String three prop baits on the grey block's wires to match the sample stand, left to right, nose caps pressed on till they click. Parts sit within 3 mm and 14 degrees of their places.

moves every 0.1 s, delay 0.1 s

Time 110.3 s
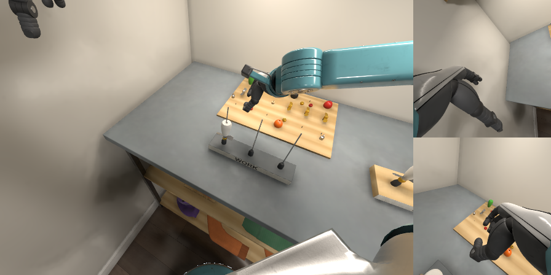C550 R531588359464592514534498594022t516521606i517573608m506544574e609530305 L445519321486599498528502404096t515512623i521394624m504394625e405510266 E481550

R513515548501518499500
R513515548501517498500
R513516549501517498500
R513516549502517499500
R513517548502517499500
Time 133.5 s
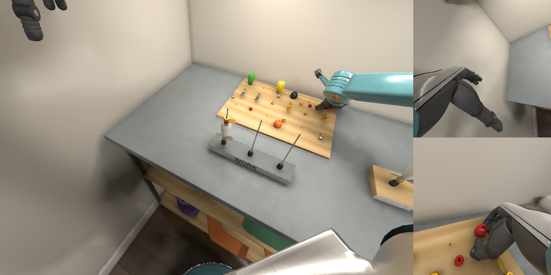C550 R620618386496593537598497517017t517523606i517566608m506544574e614542300 L445520322486599498528502404096t515512623i521394624m504394625e405510267 E481550

R501493500t500501500i500499500
R498485499t500502499i500498498m500500499
R493478497i501497498m500500497
R483473492500499500500
R472472486500496500500m500500497
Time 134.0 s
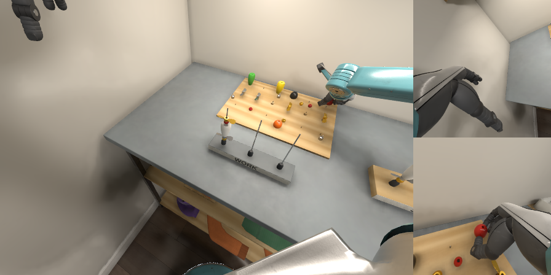C550 R618611385496593537598497517014t517525606i518565608m506544572e616541298 L445520322486599498528502404096t515512623i521394624m504394625e405510266 E481550

R462475482500492500500i500497499m500500497
R455478481500488500500m500500497
R452480481500487500500t500502499i500496498m500500497
R451481481500487500500t500503499m500500497
R451481481499487500500t500504499i501495498m500500497e500492501
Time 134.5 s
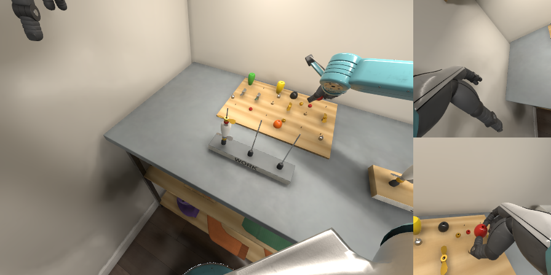C550 R597598375490592537594496534014t517525606i518565607m506544567e621538292 L445520322486599498528502404096t515512623i521394624m504394625e405510266 E481550

R451481481499487501500m500500497
R452481481499487501500i501494498
R452481481500487500500m500501498
R452481480500487500500
R452481479499487500500t500502498i501495498
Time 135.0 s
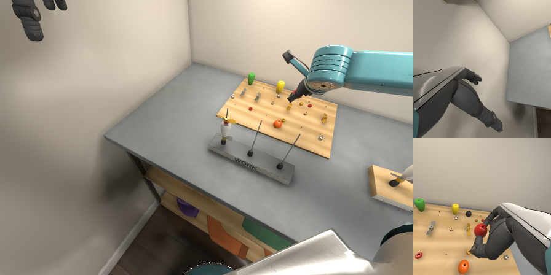C550 R571588365482593533583496555013t517526607i517565608m506544563e619535294 L445520322486599498528502404096t515512623i521394624m504394625e405510266 E481550

R453480478499487501500
R453480478500486501500i501494498e487486514
R454481476500487500500
R454481475500487500500t499501499i501495498
R454481475499487500500t499499499i501497498e477483517
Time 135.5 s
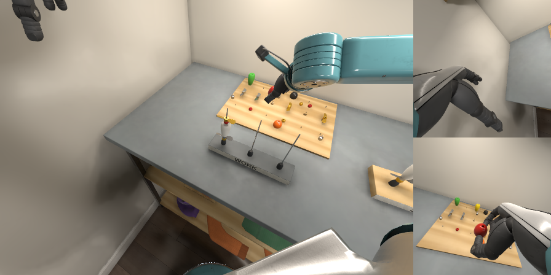C550 R546578352475593528568496573014t518526606i518565608m506545563e612530302 L445520322486599498528502404096t515512623i521394624m504394625e405510267 E481550

R454482475499487500500m500500501e475480518
R455483474500488500500i500497499m500499502e472480518
R456487475500489500500m500499503e468482518
R463496481499493500500e468488517
R473506488499497501500e474496514
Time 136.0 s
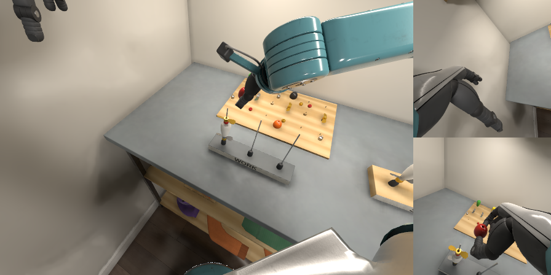C550 R522570339470593522551496586015t517525606i518565607m506544566e598521311 L445521322486599498528502404096t515512623i521394624m504394625e405510267 E481550

R487511496500499501500e487502508
R497510502
R502508503
R502504503
hold
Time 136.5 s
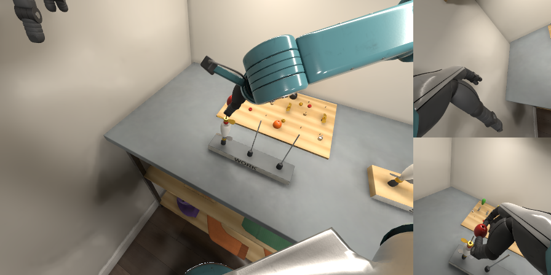C550 R518575338469593521550497587015t517525606i518565608m506544566e591521315 L445521322486599498528502404096t515512623i521394624m504394625e405511267 E481550

hold
R500500500
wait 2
R497501500
R494502499499500501500
R493503499
R494504499
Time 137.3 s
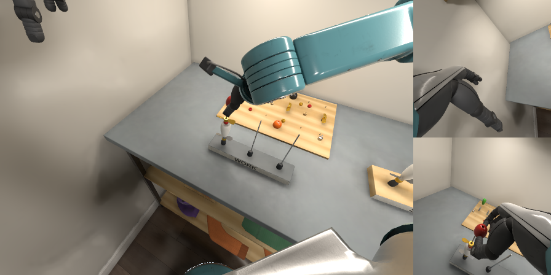C550 R517575338468592521550497587015t517525606i518565608m506544566e590521316 L445521322486599498528502404096t515512623i521394624m504394625e405511267 E481550

R496504500
R499505500
R500506500
R500507500
R500507500
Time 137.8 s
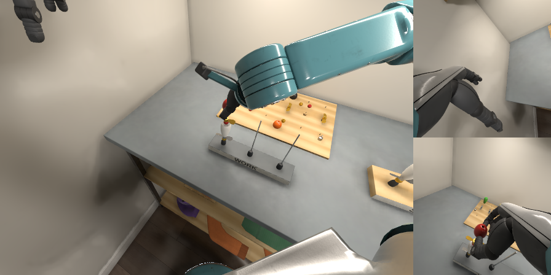C550 R515578337468592520550498587015t517525606i518565608m506544566e588523317 L445521322486599498528502404096t515512623i521394624m504394625e405511267 E481550

R500509500
R500513500
R500516500
R500514500
R500509500e498501501
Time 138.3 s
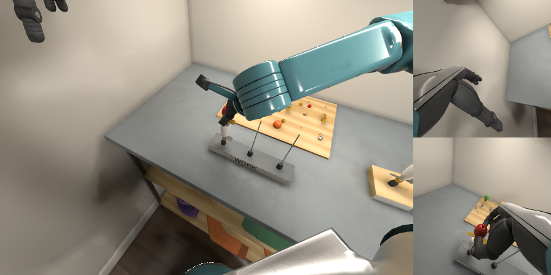C550 R515583337468592520550498587015t517524606i518565608m506544566e588526318 L445521322486599498528502404096t515512623i521394624m504394625e405511267 E481550

R500505500
hold
hold
hold
Ri500499500
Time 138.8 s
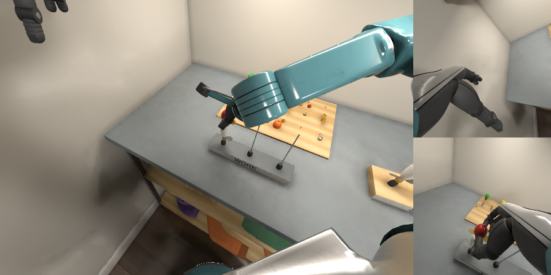C550 R515586337468592521550498587015t517524606i518565608m506544566e587526318 L445521322486599498528502404096t515512623i521394624m504394625e405511267 E481550

R500501500t500501500i500499500
Rt500499500i500501500
R500500500t500498500i500502500
R501495500t500497501i500503500
R502487500t500497500
R503476499i499504500m500500502
R503469501t500501500m500500505
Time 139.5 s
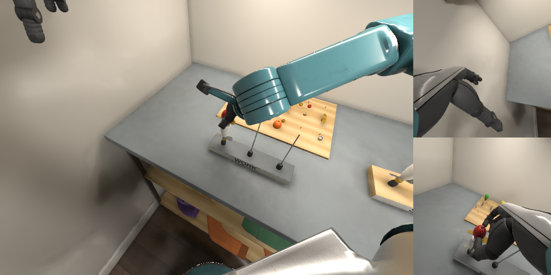C550 R515584337468592520550498587019t517522607i517568608m506544566e588525318 L445521322486599498528502404096t515512623i521394624m504394625e405511267 E481550

R504473514m500500506
R504483529m500500505
R502502540498500497500e501499499
R501520544497501494500m500500502
R499528546496502491500
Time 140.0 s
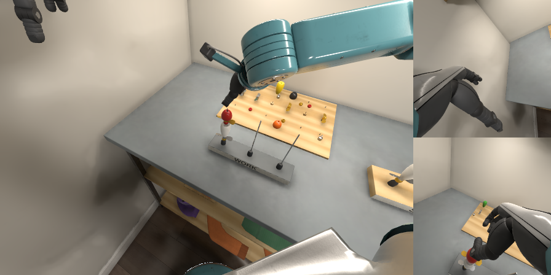C550 R517574347469593519550498587020t517522606i517571608m506544573e591521315 L445521322486599498528502404096t515512623i521394624m504394625e405510267 E481550

R498529547496502490500
R498530546496502490500
R499531546496502490500e467509512
R499531546495501489500
R498530546496501489500
